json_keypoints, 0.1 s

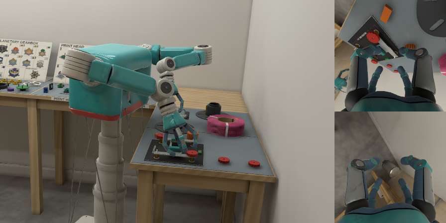R 509 -439 991, 49 -17 -86, 37 -85 38, 61, tips 0 -37 123, 38 0 123, 0 37 122, -37 0 123. L 319 -28 994, 32 -34 -89, -35 83 -44, 55, tips 0 34 123, 34 0 123, 0 -35 123, -35 0 123. Base. Camera 848 -1606 1471, -32 91 -28, 94 35 6
{"right": {"points": [449.7, -419.0, 1093.6, 493.4, -404.6, 975.5, 523.7, -473.4, 1006.4], "thumb": [0.0, -37.3, 122.9], "index": [37.8, 0.0, 122.9], "middle": [0.0, 37.4, 122.4], "ring": [-37.0, 0.0, 122.7]}, "left": {"points": [281.1, 12.8, 1099.8, 306.0, 3.1, 976.9, 332.3, -59.0, 1010.1], "thumb": [0.0, 34.0, 122.7], "index": [34.4, 0.0, 123.1], "middle": [0.0, -34.6, 123.0], "ring": [-34.5, 0.0, 123.1]}, "base": [0.0, 0.0, 0.000]}

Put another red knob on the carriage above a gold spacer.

{"right": {"points": [449.7, -419.0, 1093.5, 493.4, -404.6, 975.4, 523.7, -473.6, 1006.4], "thumb": [0.0, -37.4, 122.9], "index": [38.1, 0.0, 122.9], "middle": [0.0, 38.0, 122.4], "ring": [-37.3, 0.0, 122.7]}, "left": {"points": [281.3, 12.6, 1099.9, 306.0, 3.1, 976.9, 332.4, -59.2, 1010.1], "thumb": [0.0, 33.7, 122.6], "index": [34.2, 0.0, 123.1], "middle": [0.0, -33.9, 122.9], "ring": [-34.7, 0.0, 123.0]}, "base": [1.6, -4.8, 0.119]}
